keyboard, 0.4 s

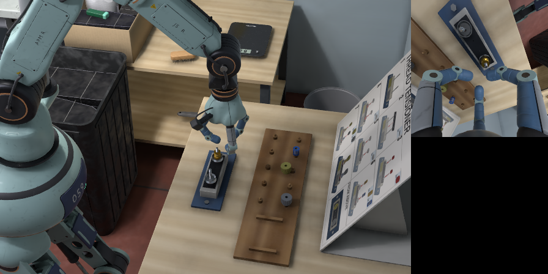R 3 1098 1188, 0 100 -1, -24 1 97, 27, tips 0 -21 132, 19 10 133, -19 10 132. Base. Camera 1182, -3 67 74, 100 4 0

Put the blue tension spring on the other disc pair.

> d85 f6 w12
